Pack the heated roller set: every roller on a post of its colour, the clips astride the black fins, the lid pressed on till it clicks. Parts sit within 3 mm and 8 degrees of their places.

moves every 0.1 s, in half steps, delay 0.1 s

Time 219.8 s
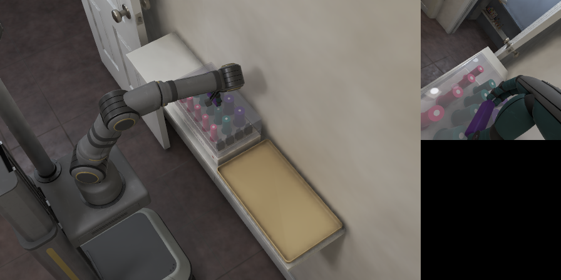C556 R484798490506600504447500585055t513504605i518571605m504572605e427745437

R500506500
hold
hold
hold
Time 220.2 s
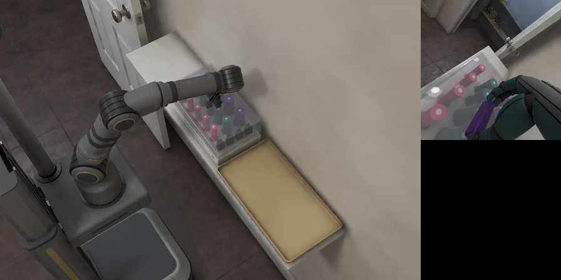C556 R484800490506600504447500585055t513504605i518571605m504572605e427745437

R500506500
R500514500
R500522500t502521499
R500526500
R501530498
R503532499
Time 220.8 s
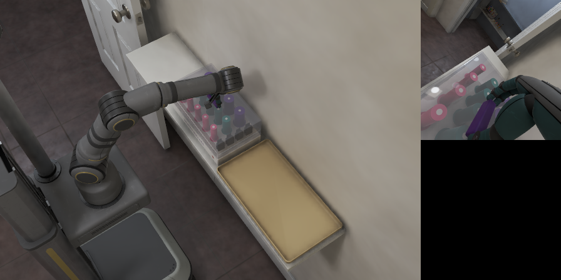C556 R484800490506600504447500585055t512504605i518571605m503571605e427745437

R503528499499500502500
hold
R503520499
hold
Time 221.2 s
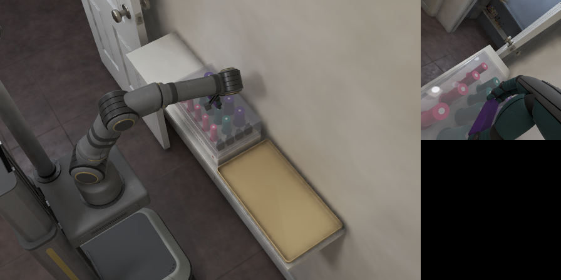C556 R484802490506600504447500585055t512504605i518571605m504571605e427745437

hold
R503512499t501511500i500494500m500496500
R503506499t500499500i500499500m500499500
R503502499i500501500m500501500
R503492499t500499500i500502500m500502500
R503466499t500499500i500502500m500502500
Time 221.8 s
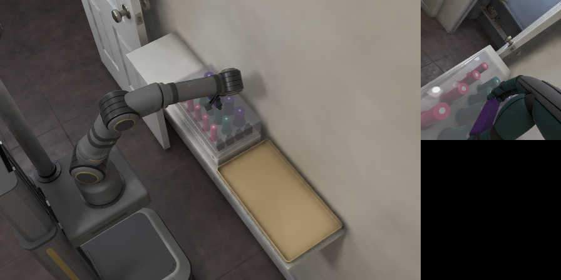C556 R484803490506600504447500585058t512502604i518572605m504572605e427745437

R501436498t500498500i500503500m500503500
R495406496t500492500i500511500m500510500
R486390491t501492500m500510500
R473392483t501496500
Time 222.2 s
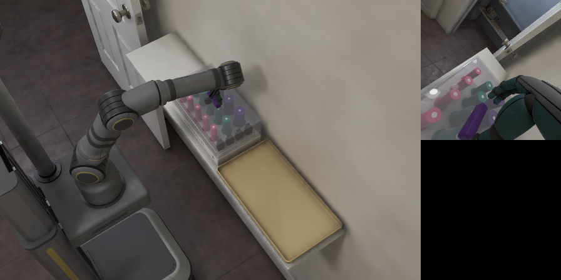C556 R484795490506600504447500585066t511499605i518577605m504577605e426744437

R463404476
R458428472
R460450472
R472472480
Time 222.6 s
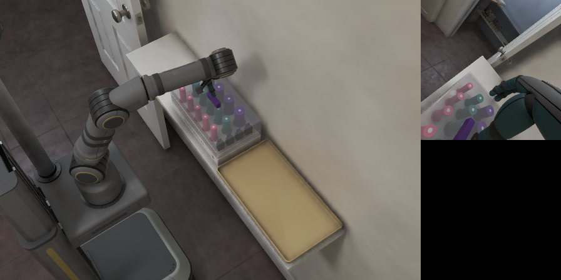C556 R479779486506600504447500585077t512495605i518584605m503584605e421742437

hold
hold
hold
hold
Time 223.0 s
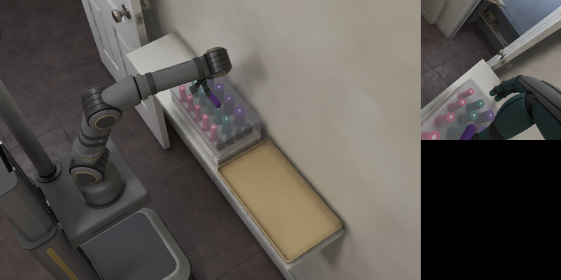C556 R476776484506600504447500585077t512495605i518584605m503584605e417740436

hold
hold
hold
hold
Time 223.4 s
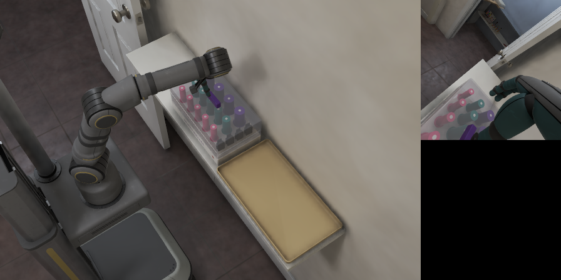C556 R476776484506600504447500585077t512495605i518584605m503584605e417740436

hold
hold
hold
hold
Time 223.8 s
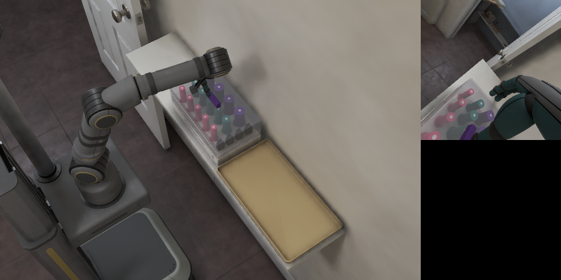C556 R476776484506600504447500585077t512495605i518584605m503584605e417740436

done
